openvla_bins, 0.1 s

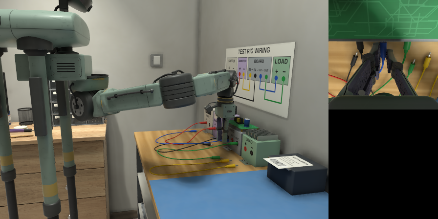R 246 118 1039, 0 98 19, 20 19 -96, 11. Base. Camera 1194, 0 -98 -19

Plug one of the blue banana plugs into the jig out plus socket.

129 128 129 128 128 128 0 128 128 128
